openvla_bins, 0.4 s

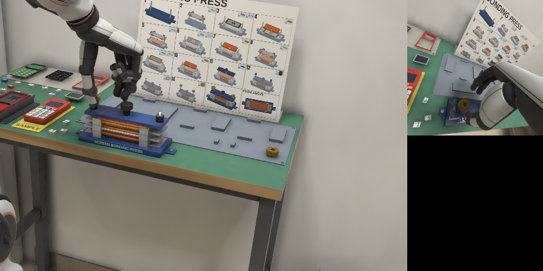R -217 -94 1133, -8 90 43, 64 -28 71, 60, tips 18 25 177, 34 106 178, 9 106 178, -14 57 94, -31 55 85. Base. Camera 523, 9 -90 -43

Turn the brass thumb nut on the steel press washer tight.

109 125 131 128 128 128 109 129 130 128 128 128 128 128 128 128 128 128 128 128 128 128 128 128 128
